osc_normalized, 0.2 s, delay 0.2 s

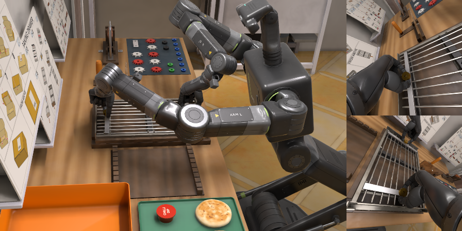R 371 2 882, 0 0 -100, 95 -30 0, 14, tips 13 27 125, 15 66 125, 7 45 63, -10 43 56, -22 42 51. L 671 6 885, 0 0 -100, -27 96 0, 13, tips 16 -28 124, 16 -68 125, 6 -44 71, -10 -40 63, -22 -39 57. Base. Camera 639 1454 1803, -12 -83 -54, -99 11 5

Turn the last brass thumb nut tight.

[0.006, -0.004, 0.004, 0.006, 0.013, 0.551, 0.61, 0.002, -0.014, 0.001, 0.000, 0.000, 0.000, 0.000, 0.000, 0.000, 0.000, 0.000, 0.000, 0.000, 0.000, 0.000, 0.001, 0.000, -0.002, 0.003, 0.001, 0.553, 0.63, 0.000, 0.000, 0.000, 0.000, 0.000, 0.000, 0.000, 0.000, 0.000, 0.000, 0.000, 0.000, 0.000, 0.000, 0.000, 0.000, 0.000, 0.000]
